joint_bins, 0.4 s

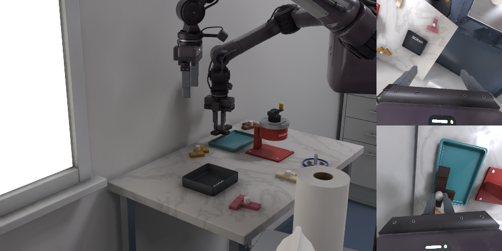R joints 74 54 -105 67 -61 1 26, 506 -426 75, 0 -1 -100, -98 21 0, 18. L joints 126 24 -121 94 -73 32 155, 514 127 378, 0 0 -100, 0 100 0, 110. Torso joints 904. Base. Camera 255 1477 743, 18 -93 -33, -98 -19 0

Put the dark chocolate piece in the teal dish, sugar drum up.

126 127 128 127 129 128 128 34 128 128 128 128 128 128 128 255 128 128 128 128
